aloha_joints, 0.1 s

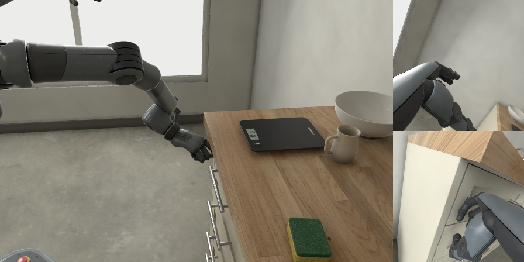R joints 76 48 -117 66 -129 74 -25, 607 -435 744, 33 -33 -89, -5 -94 33, 14, tips 17 25 108, 26 67 109, 6 44 75, -13 40 66. L joints 40 66 -18 109 -95 35 -113, 582 69 1212, 18 -92 -36, -98 -13 -17, 96, tips 17 13 122, 29 -106 124, 6 -107 125, -18 -107 121. Torso joints 623. Camera -255 -1038 1487, 69 51 -52, 61 -79 2
[0.701, 1.158, -0.317, 1.902, -1.663, 0.615, -1.975, 1.00, 0.017, 0.013, 0.122, 0.029, -0.106, 0.124, 0.006, -0.107, 0.125, -0.018, -0.107, 0.121, 1.332, 0.841, -2.047, 1.147, -2.258, 1.295, -0.428, 0.14, 0.017, 0.025, 0.108, 0.026, 0.067, 0.109, 0.006, 0.044, 0.075, -0.013, 0.040, 0.066, 0.623]

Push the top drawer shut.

[0.699, 1.159, -0.315, 1.903, -1.661, 0.614, -1.976, 1.00, 0.017, 0.013, 0.122, 0.029, -0.106, 0.124, 0.006, -0.107, 0.125, -0.018, -0.107, 0.121, 1.348, 0.852, -2.054, 1.222, -2.261, 1.332, -0.388, 0.17, 0.017, 0.023, 0.107, 0.026, 0.070, 0.109, 0.006, 0.044, 0.075, -0.013, 0.041, 0.066, 0.623]
